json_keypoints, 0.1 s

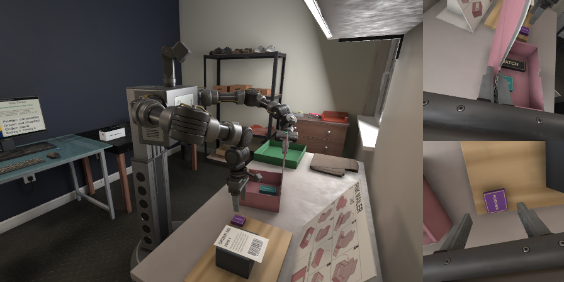R 500 -272 871, 9 1 -100, -12 -99 -2, 75. L 652 107 979, 0 -82 -58, -100 0 1, 3. Base. Camera 641 -1008 1374, -32 90 -31, 94 34 0
{"right": {"points": [489.4, -272.2, 990.8, 506.3, -224.6, 872.1, 494.7, -318.5, 870.5]}, "left": {"points": [652.7, 205.0, 1048.7, 641.1, 107.0, 979.4, 663.6, 107.1, 979.2]}, "base": [0.0, 0.0, 0.000]}

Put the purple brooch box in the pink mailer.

{"right": {"points": [489.0, -278.3, 956.7, 504.9, -230.7, 837.8, 493.4, -324.7, 836.4]}, "left": {"points": [653.5, 205.7, 1048.3, 642.8, 107.4, 979.6, 663.2, 107.4, 979.4]}, "base": [0.1, 0.0, 0.000]}
